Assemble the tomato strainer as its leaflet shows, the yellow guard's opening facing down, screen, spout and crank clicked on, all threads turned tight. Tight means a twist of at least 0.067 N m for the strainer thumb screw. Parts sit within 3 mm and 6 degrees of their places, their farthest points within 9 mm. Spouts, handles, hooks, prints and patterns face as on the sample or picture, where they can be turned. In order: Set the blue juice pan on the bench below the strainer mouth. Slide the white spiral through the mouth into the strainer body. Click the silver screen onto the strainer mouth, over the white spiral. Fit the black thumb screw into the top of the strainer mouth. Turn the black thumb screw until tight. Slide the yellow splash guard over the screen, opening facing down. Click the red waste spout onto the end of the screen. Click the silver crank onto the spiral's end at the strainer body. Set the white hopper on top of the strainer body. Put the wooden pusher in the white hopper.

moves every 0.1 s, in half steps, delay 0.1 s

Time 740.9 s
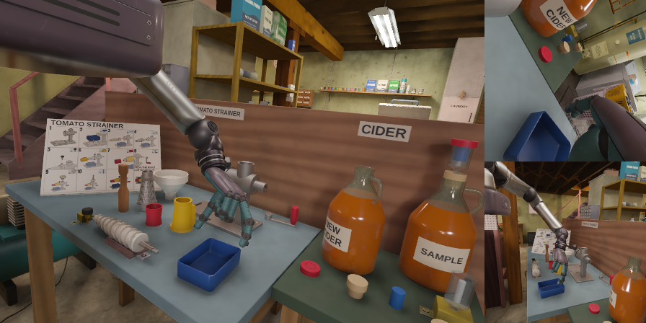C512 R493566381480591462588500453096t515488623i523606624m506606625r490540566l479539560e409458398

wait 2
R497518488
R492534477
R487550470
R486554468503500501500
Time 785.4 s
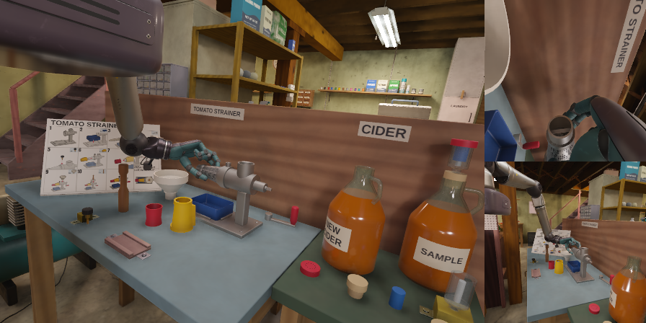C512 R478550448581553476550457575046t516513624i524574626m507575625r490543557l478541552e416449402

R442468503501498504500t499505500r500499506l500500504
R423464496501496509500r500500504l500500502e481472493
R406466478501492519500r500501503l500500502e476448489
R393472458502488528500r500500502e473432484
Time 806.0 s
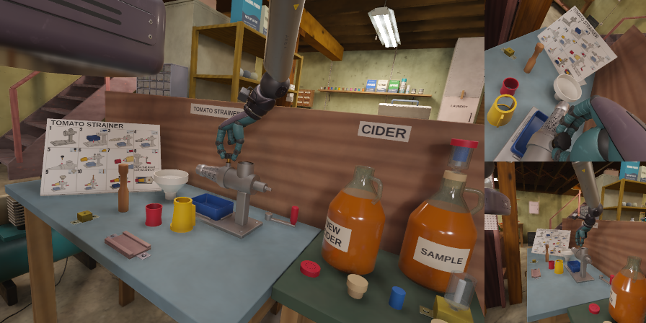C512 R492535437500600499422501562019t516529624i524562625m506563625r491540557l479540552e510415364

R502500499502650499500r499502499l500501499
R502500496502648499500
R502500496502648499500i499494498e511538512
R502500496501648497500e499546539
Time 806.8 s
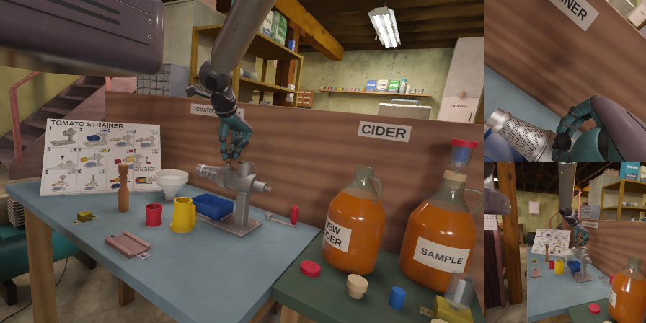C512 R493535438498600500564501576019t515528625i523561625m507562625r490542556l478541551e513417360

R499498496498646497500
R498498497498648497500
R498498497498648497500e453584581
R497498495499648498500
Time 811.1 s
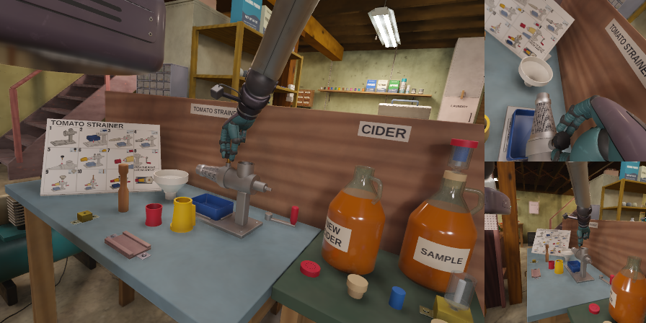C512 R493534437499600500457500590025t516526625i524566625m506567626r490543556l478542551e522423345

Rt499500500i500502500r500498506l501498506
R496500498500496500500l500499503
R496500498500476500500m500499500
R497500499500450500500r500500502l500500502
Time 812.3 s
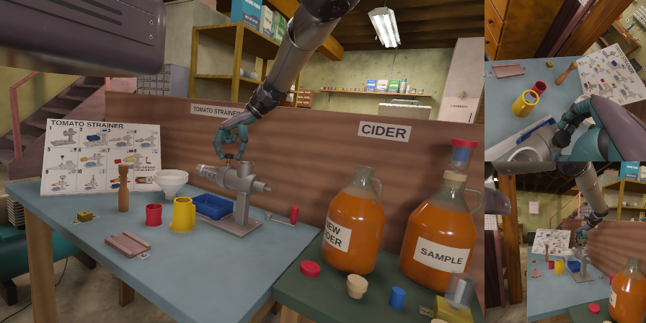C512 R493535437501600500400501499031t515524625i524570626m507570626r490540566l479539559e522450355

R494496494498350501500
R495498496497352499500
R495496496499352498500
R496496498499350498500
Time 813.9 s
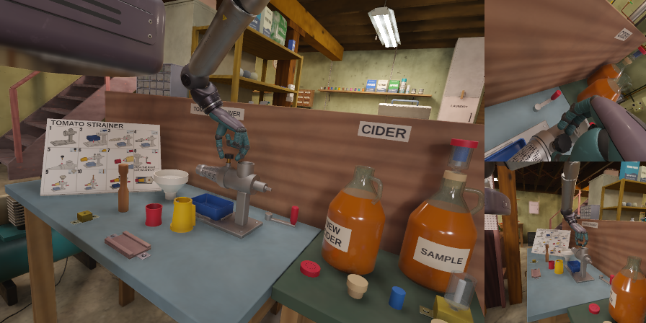C512 R493534438499600501600501505031t515524625i524570626m507570626r490540566l479539559e505426375

R497500492500352500500
R497500492502352499500e543476421
R497500492501352502500e534478432
R499502491501352502500e516476456
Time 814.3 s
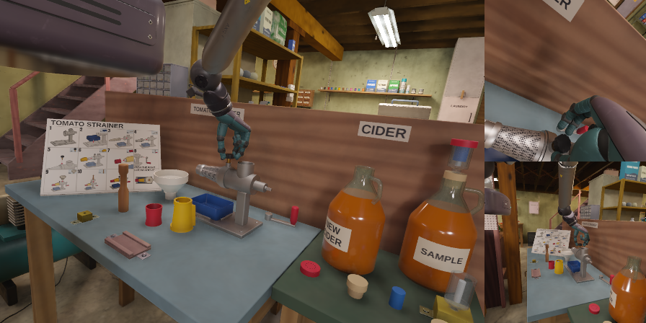C512 R493534438500600499566501575031t515524625i524570626m507570626r490540566l479539559e512418363

R500500493501352502500
R502500492503352501500
R503498493501352502500
R502500492501354502500
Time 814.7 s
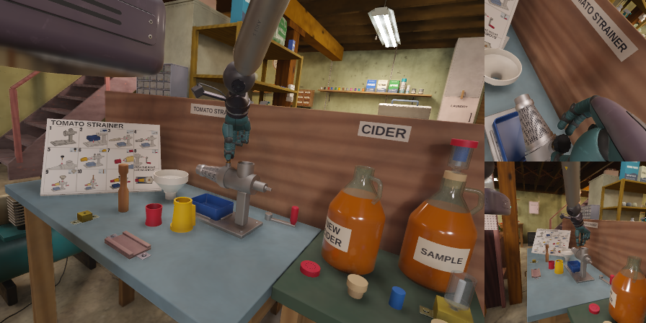C512 R492534438500600499492501600031t515524625i524570626m507570626r490540566l479539559e514413355

R503500493499354503500
R502500492498354501500
R503500493498352501500e467586599
R503498493498352501500
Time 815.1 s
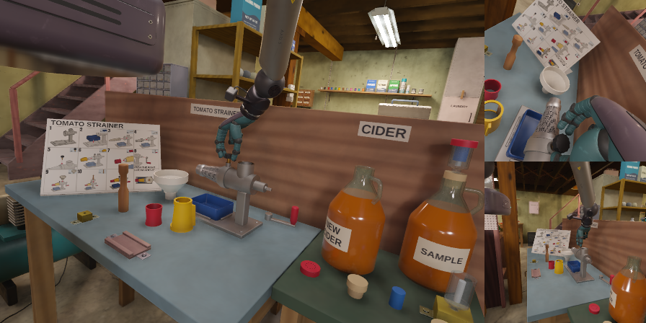C512 R492535438500600500424500565032t515523625i524570626m507570626r490540566l479539559e510413362

R501498494498352501500
R499498496498354501500
R499498496497354499500
R499498496497356499500t500506500i499494500m500494500
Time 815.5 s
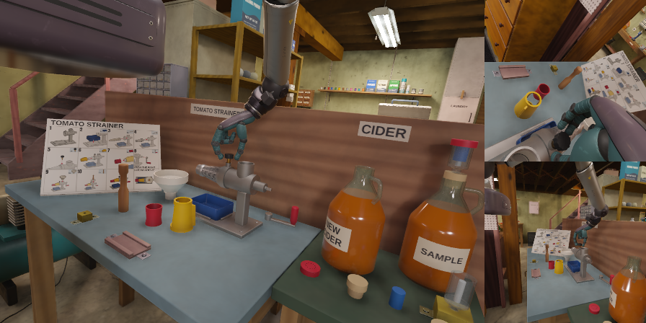C512 R492535437500600500400500490031t515524625i524570626m507570626r490540566l479539559e504422374

R499498498497372499500
R497498499498396501500t500506500i500494500m500494500
R496498498498432501500t500501500i500494500m500498499
Ri500494500
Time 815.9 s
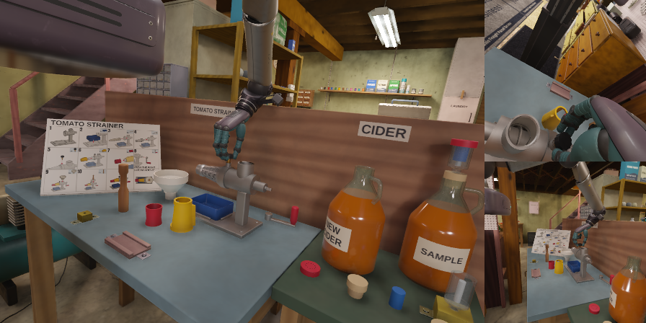C512 R493534437501600500431500428022t515528625i524565626m507565626r490540566l479539559e495428385

Rt500505498i500498499m500496498
R496500498500500500500t500512497i499496498m499493498r500500498l500500498
R498500497502522499500t501516495i499494497m499492497r500500497
R498500497502550499500t500512497i499495498m500493498r500500497l501500497
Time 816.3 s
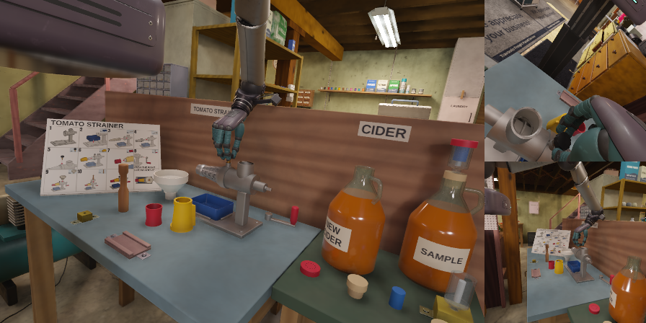C512 R493534437500600499443499418020t516529624i524563626m506564626r490540565l479539559e492429388

R498500497502584499500t500512497r500500497
R498500497500612500500i499494499r500500497l501501498
R499498498501632502500r500500497l500500498
R499500498501642502500r500500497l500500498
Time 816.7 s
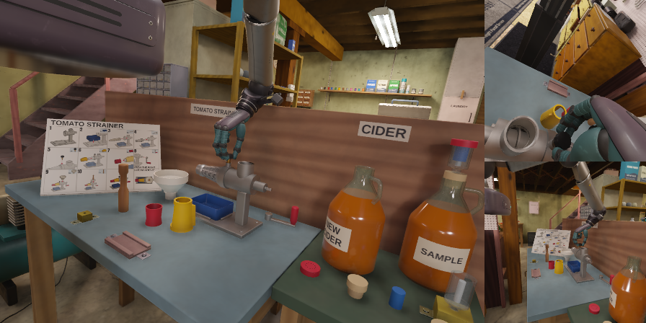C512 R493534437501600499418501443019t516529624i524563625m507563626r490540561l479540556e498427383

R499500498501644502500e551480440
R500500500501644502500t500513496i498494498r500501497l500501498
R500498500500644500500t500514496l500501498
R500498500502646499500t500515496
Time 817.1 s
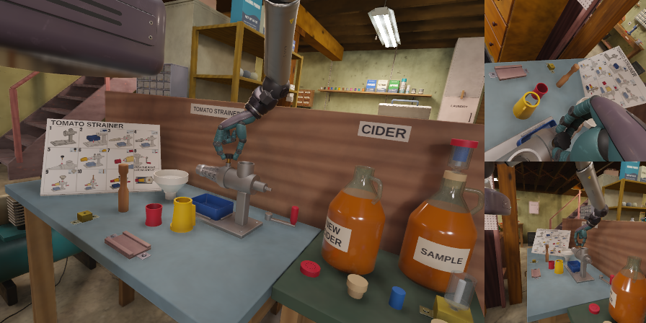C512 R492535437500600499401500515019t516529624i524562626m507563626r490540558l479540553e506419371

R500498500502646499500t500516495m499493497r500501499l500501499
R502500499502646499500t500517495i499493498l500501499
R501500497502644499500r499501499
R501500497502644499500r499501499
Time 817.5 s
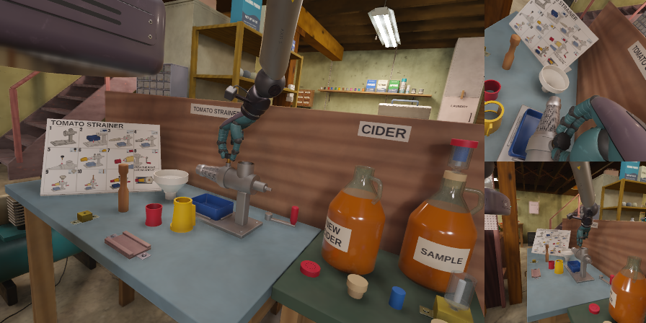C512 R492534437500600499440501580019t516528625i523562625m506562625r490542557l478541551e511411360

R499500496502644499500e521542498
R501500494500642500500e512552521
R501500494499626498500
R499500496499602498500e484540559
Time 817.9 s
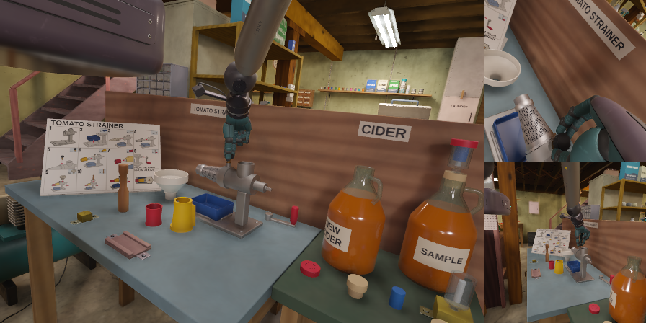C512 R492534438498600500513500599019t516528625i524561625m506562625r490542556l478542551e516415353

R499500496499566496500
hold
R499500496501514497500
hold
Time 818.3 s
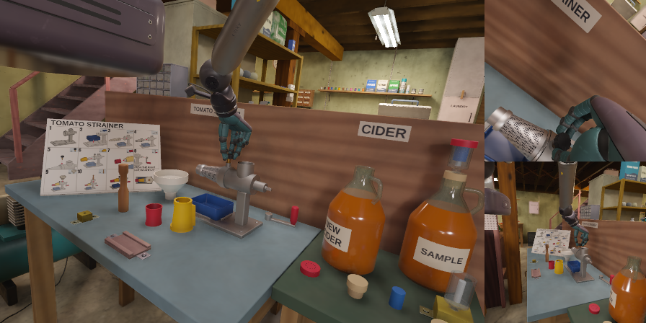C512 R492534437499600500555501583018t515528625i524561625m506562625r490542556l478542551e514418358

hold
hold
R501500497500522500500
R501500497500550500500
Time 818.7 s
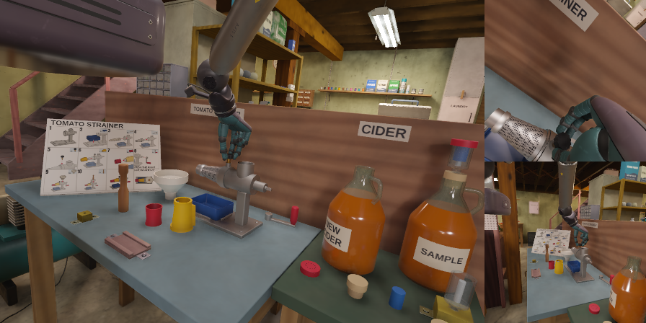C512 R492534437499600500557500582018t515529625i524562625m506563625r490542556l478542551e514419359

R501500497499584498500e470538568
R501500497499612498500
R501500497499630498500
R501500497499638498500
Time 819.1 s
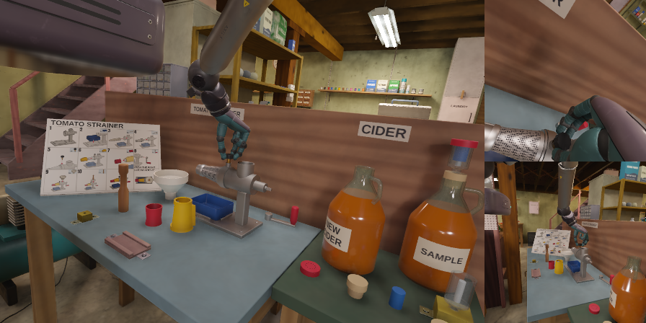C512 R493534437499600501582500557018t515529625i524562625m506562625r490542556l478542551e511421366

R499500496497642499500e455582580
R499500496497640499500t500517495m500495498r500501500
R497500495498624501500
R497498495500602500500
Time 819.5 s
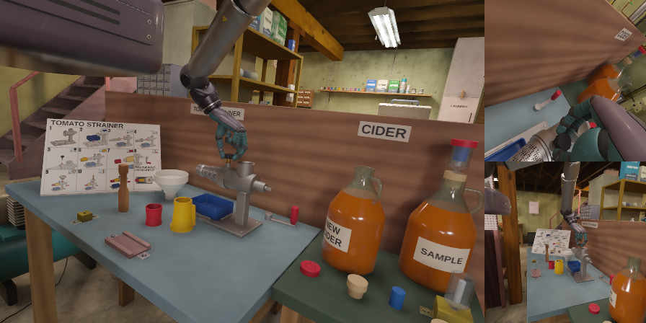C512 R493535438500600501599501486018t514528625i523561625m506562625r490542556l478542551e505429377

R497498495500566500500
R497498495500536500500t502518495m500493498
hold
hold
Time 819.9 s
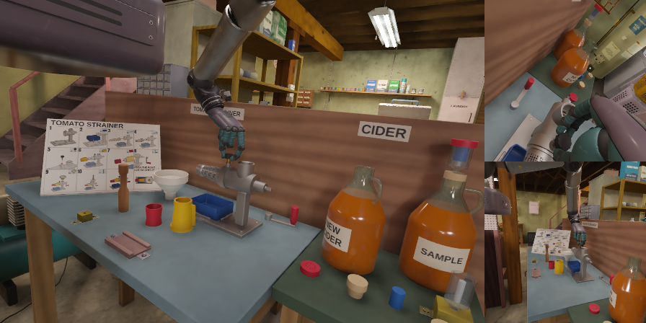C512 R493534438500600501583500445018t514529624i524561625m506563626r490543556l478542551e502435381

R499500496
hold
R499500496500504500500
R499500496500522500500
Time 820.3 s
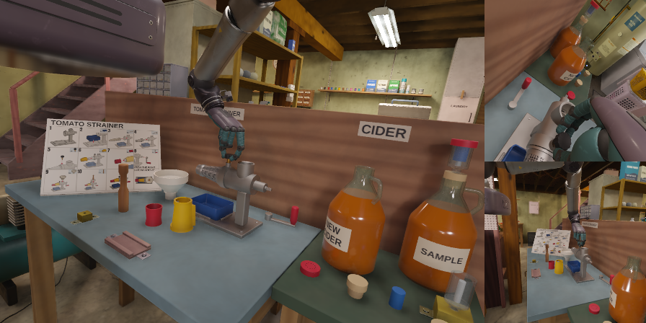C512 R493534437500600501582500443018t514529624i524562625m507563626r490543556l478542551e502435381

R499500496500548500500t502517495i499493497
R499500496500582500500
R498500497501610502500
R497498495501630502500
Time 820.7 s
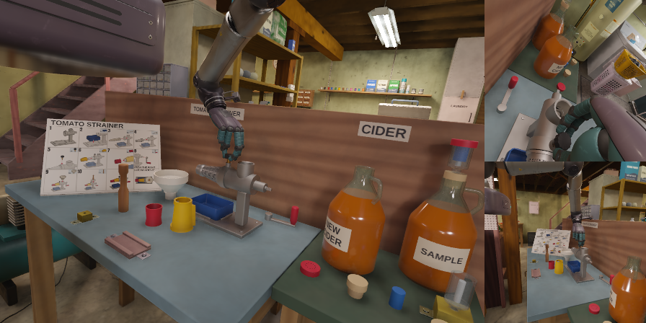C512 R493535437501600500563500422018t514529624i524562625m507563626r490543556l478542551e501438382

R497498495501638502500
R497498495498640501500
R497498495498638501500
R498498494498622501500
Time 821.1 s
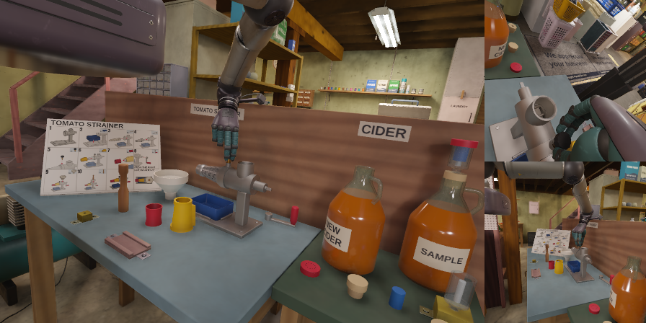C512 R493535437501600500495500400018t515530624i524562625m507564626r490543556l478542551e502445382

R498498494500600500500
R497498495500566500500
Rt503516495
hold
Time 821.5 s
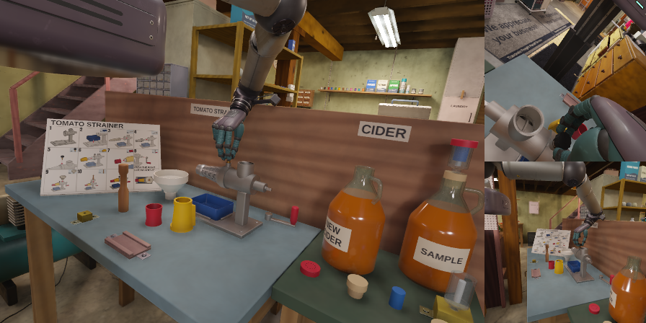C512 R493535437500600500446500416018t514530624i524562625m507564626r490543556l478542551e507450377

hold
hold
hold
R498498497500522500500e479534516
R498498497502550499500
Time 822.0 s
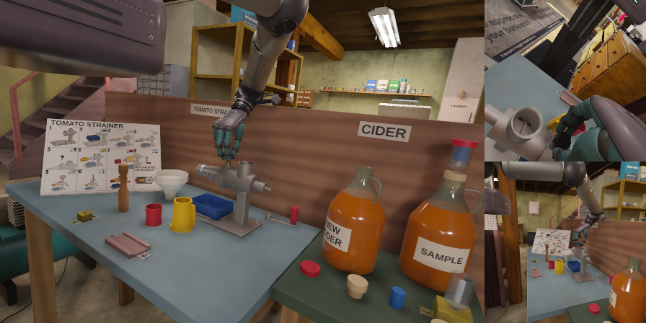C512 R493535437500600499443500418018t515530624i524562625m507564626r490543556l478542551e508450376

R498498497502586499500
R498498497502612499500
R499498498500630500500
R497498499500638500500t506516495i498493498m499491496
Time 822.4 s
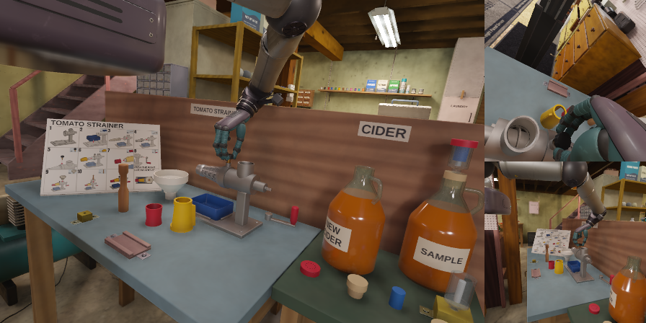C512 R493535437501600500418501443018t513530624i524562625m507564626r490543556l478542551e513452369

R498498501501642502500t510516495m499490496
R497496502503642501500t514516496m499489496
R498496504503626501500
R499496506503606501500t519515496i498498499m498487495
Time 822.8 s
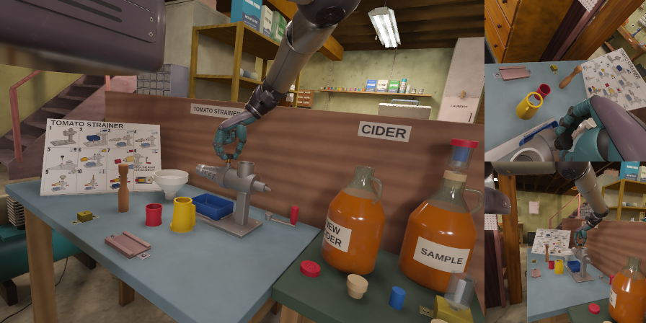C512 R493535436501600498401501512015t504532623i524558624m508566626r490543556l478542551e523451350

R500496507503572501500
hold
Rm498485494
hold
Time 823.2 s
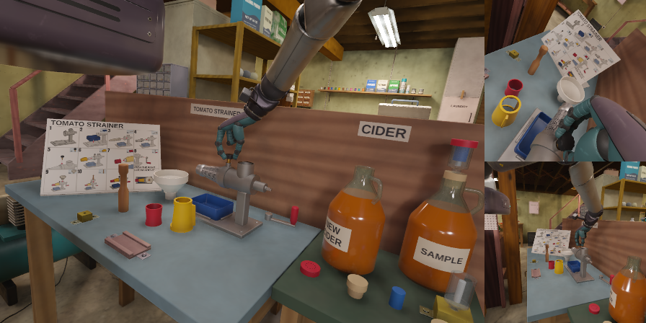C512 R492535436499600498415500553011t499534621i524554623m508566626r490543556l478542551e527447341

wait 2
Rt515510499i500502501m498488496
Rt506503500i500501500m499496499
Rt500499500m500501500
Rt501496500i500504500m500503500
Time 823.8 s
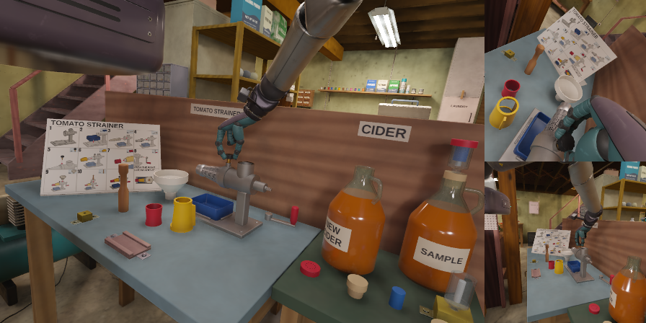C512 R492535436498600498417500556011t497534621i524553623m508566627r490543556l478542551e527447340

Rt502494501i501506501m500505500
Rt510489503i501515502m499507499r500498503l501498502
Rt512492503i501518503m499504499r500497504l501498505
Rt512496502i500520503m499499499r500498506l500499504
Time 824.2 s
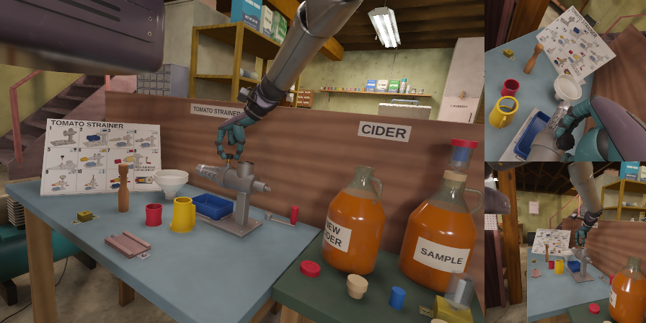C512 R492535435499600498418500557021t500527622i525556623m508572626r490542557l478541552e527447340

Rt508499501i497521503l500499503
Rt505500500i497521502l500500502
R497498499t503495500i498506500m499504500r500500502
R497478492501498497500i501498500r500500502l501500502
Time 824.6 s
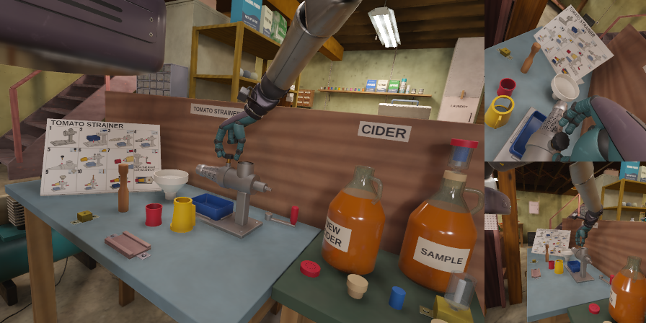C512 R493534438499600499418500557037t513523624i523578626m507571625r490540562l478539556e527446341

R496458491501496494500t501492500i501499500m500507500r500500502
R489458488498486487500t500483500i501512500m500517500r500500502l500500502
R482470483496474476500t500483500i500514500m500516500
R478486481495466470500r500500501l500500501
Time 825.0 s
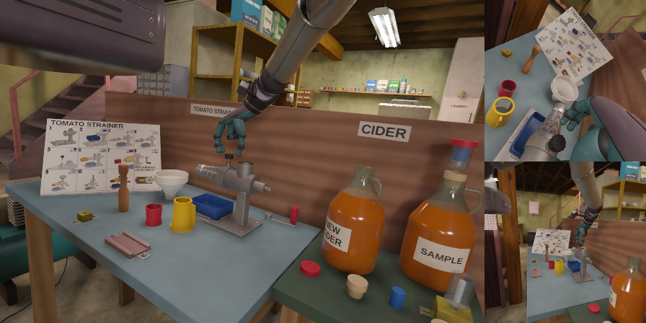C512 R492530437502600499417502555053t515513624i524582626m506581626r490540565l479539559e527442340

R477498479494462466500
R478504478496460464500
R481508479496458464500
R482508481496458464500
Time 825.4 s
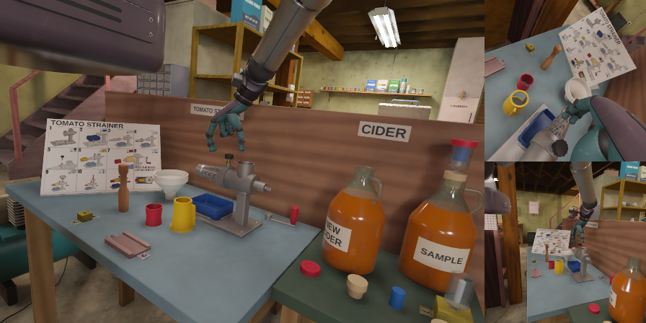C512 R490529434518598498409518538076t515501624i523592626m506592626r490540566l478539559e524433346

R482510481494458466500
R483510482494458466500
R483512482495458467500
R484512484495456467500
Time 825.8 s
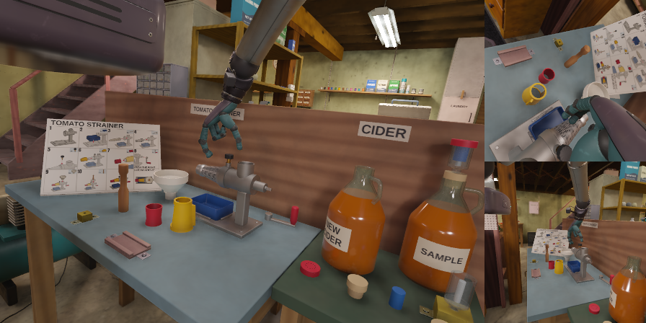C512 R488530431536593502408535517076t515501624i523592626m506592626r490540566l478539559e520427353

R486512483493456468500
R487512484493456468500
R487512484495456470500
R487512484495456470500
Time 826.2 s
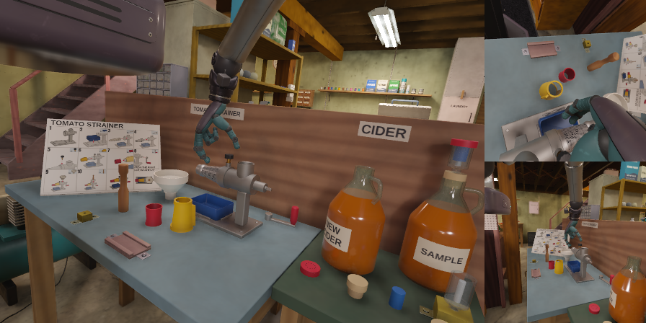C512 R487531429550586509414551494076t515501624i523592626m506592626r490540566l478539559e515422360

R489512483493456471500
R489514483493454471500
R489514483493454471500
R489512483493454471500
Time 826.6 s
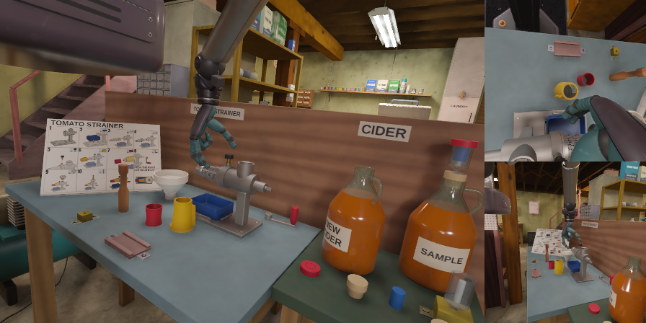C512 R485533428560578520427563473076t515501624i523592626m506592626r490540566l478539559e509419367

R491512482493454471500e469518544
R492512484491454472500
R492514484492454474500
R492514484492454474500
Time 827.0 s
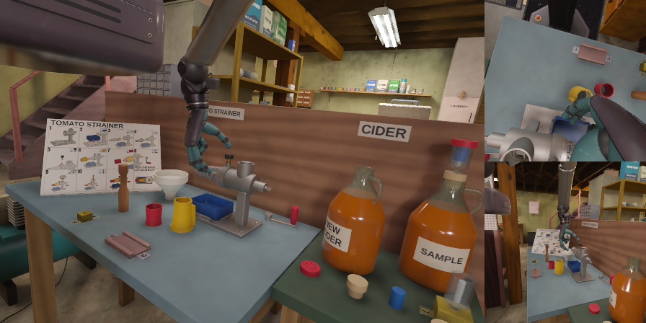C512 R484535426565569532447571454076t515501624i523592626m506592626r490540566l478539559e504418373

R492514484492454474500
R492512484492454474500
R494512484492454474500
R494512484492454474500
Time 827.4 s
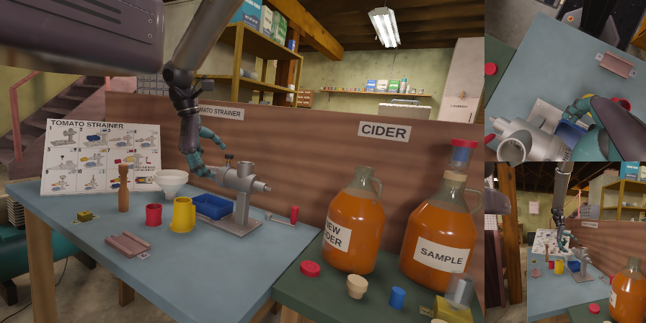C512 R483536425564562546470575441076t515501624i523592626m506592626r490540566l478539559e498418379

R494514484492454474500
R494514484491452475500
R494514484491452475500
R496514483491452475500
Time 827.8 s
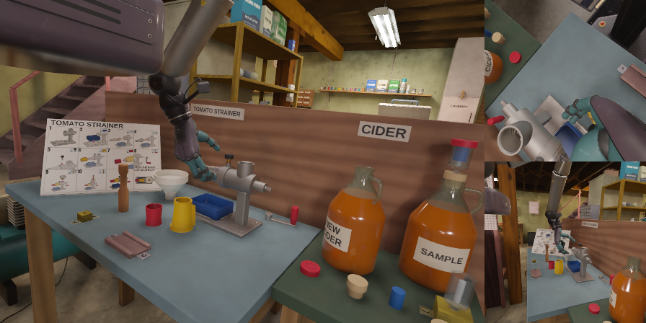C512 R482538424559555559497574433076t515501624i523592626m506592626r490540566l478539559e492418384

R496514483491454475500
R496514483491454475500
R497512485492454477500
R497512485492452477500
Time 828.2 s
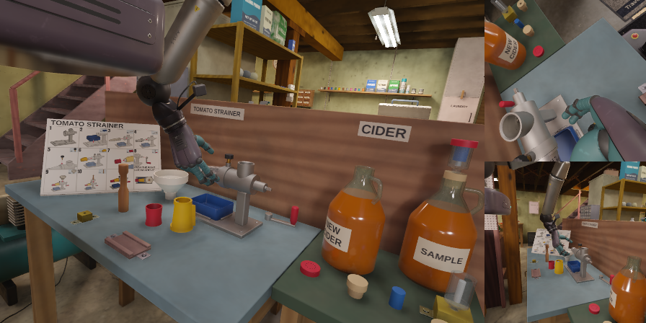C512 R482540422550551570524569432076t515501624i523592626m506592626r490540566l478539559e487420388

R497512485492452477500
R497514485492452477500
R497514485492452477500
R498514487492452477500
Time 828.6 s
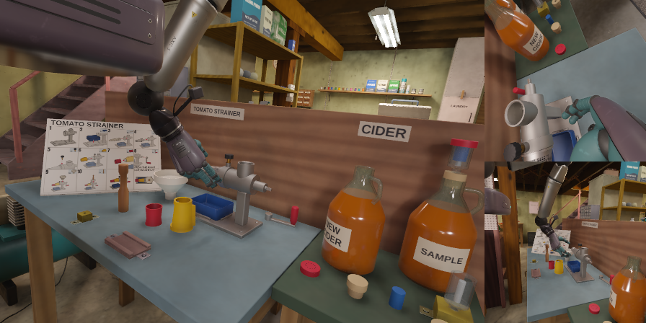C512 R481541421537549579549562439076t515501624i523592626m506592626r490540566l478539559e483422392

R498514487492452477500
R498514487493452476500
R498514487493452476500
R498512487493452476500
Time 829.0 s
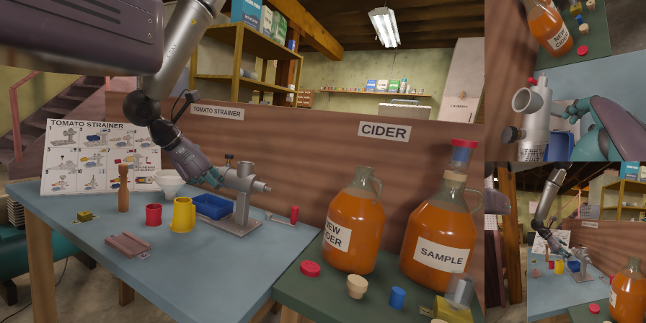C512 R480543420521549584571552452076t515501624i523592626m506592626r490540566l478539559e479425395

R499514488493452478500
R499514488493452478500
R499514488493452478500
R498514487493452478500
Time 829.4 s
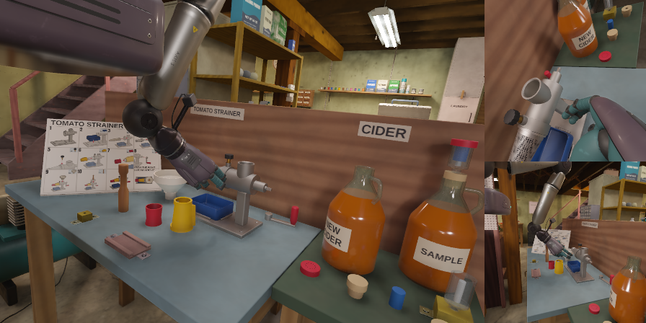C512 R479545419505551586587541471076t515501624i523592626m506592626r490540566l478539559e476429397

R498514489496452479500
R498514489496450479500
R498516489496450479500
R498516489496450479500
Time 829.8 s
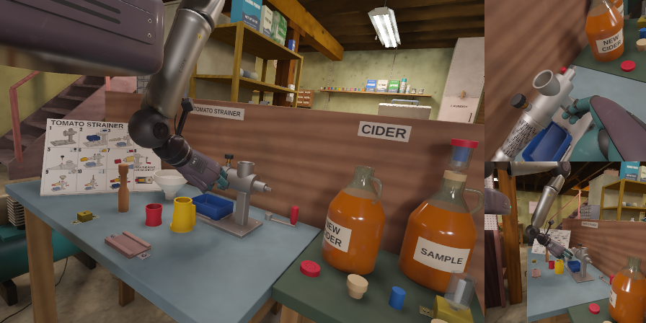C512 R478547418489554583595529494076t515501624i523592626m506592626r490540566l478539559e473433399

R498516489496450479500
R498516489497450481500
R499516491495450482500
R499516491496450483500
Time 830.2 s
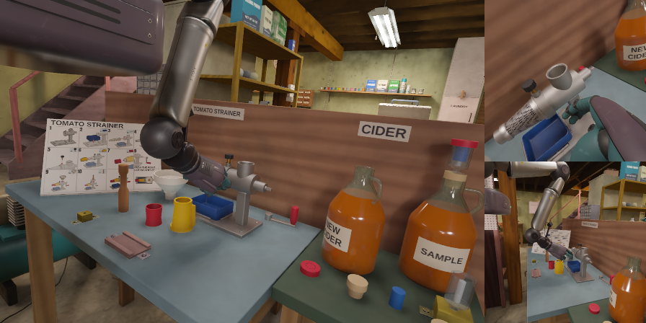C512 R478549417473558577596518520076t515501624i523592626m506592626r490540566l478539559e471437400

R496518491498450482500e486520507
R496518491498450482500e483524507
R494520492498448482500e481524508
R494520492499448484500e484528506
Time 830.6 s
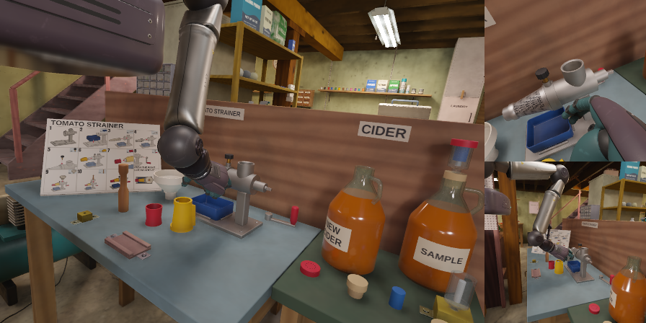C512 R477552415460563566589510545076t515501624i523592626m506592626r490540566l478539559e469441401

R494522492500448486500
R492526491498448487500
R490528492499450488500
R483532497499458488500
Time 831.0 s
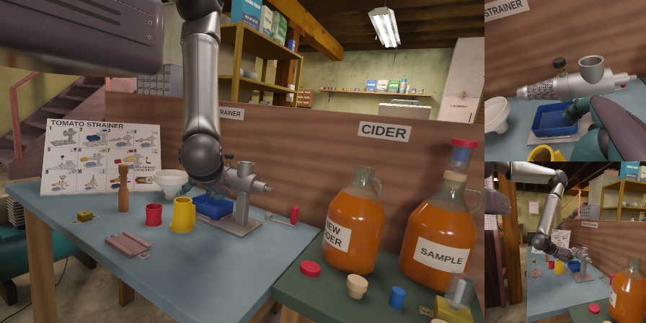C512 R476555414448567553574503568076t515501624i523592626m506592626r490540566l478539559e467445402

R479536502500470493500
R482528505501482494500
hold
R494508499
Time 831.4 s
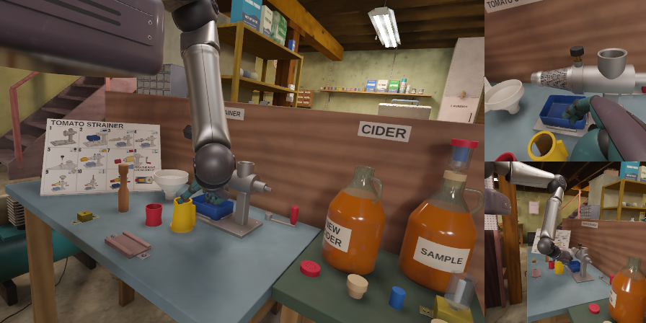C512 R473560414443570542559500580076t515501624i523592626m506592626r490540566l478539559e464450403

hold
hold
hold
R489514502
R478526510t500507500i500496500m500495500
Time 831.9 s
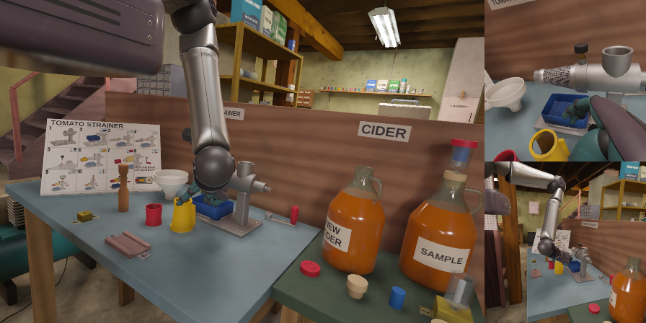C512 R472561415443571541558500581076t515501624i523592626m506592626r490540566l478539559e464451403

R469540518e482528502
R462546523i500496500m500495500
R464544522i501500500m500499500
R466540518t501508500i500497500m500496499r500500499l501500499
